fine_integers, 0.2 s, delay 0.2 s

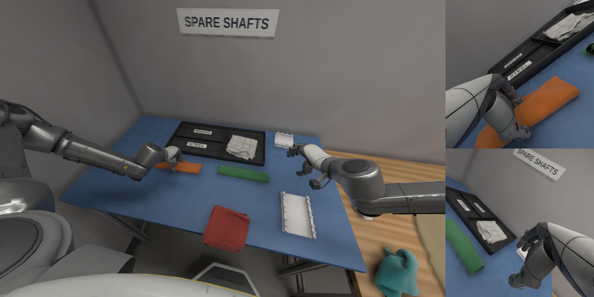R 547 -184 172, 31 12 -94, 87 35 34, 60, tips 12 13 134, 25 89 135, 7 89 136, -11 90 132. L 555 343 18, 4 0 -100, -100 1 -4, 45, tips 12 -9 134, 19 -71 137, 6 -71 137, -11 -70 131. Base. Head 12 46. Camera 135 17 633, 68 14 -72, 21 -98 0
54689,-18362,17214,16377,24147,4168,5996,1238,1274,13401,2461,8855,13529,652,8924,13584,-1122,8979,13168,55477,34257,1822,-21888,22120,-434,4542,1183,-950,13422,1899,-7103,13682,556,-7122,13721,-1114,-7045,13121,0,0,0,2094,8018

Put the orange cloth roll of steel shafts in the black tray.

54635,-18363,17248,16373,24143,4171,6050,1254,1275,13404,2459,8800,13551,653,8908,13581,-1125,8997,13169,55510,34235,3517,-21888,22120,-442,0,1812,-6101,12027,2118,-3967,12578,588,-5199,12943,-1111,-6377,12989,1,3,0,2094,8009
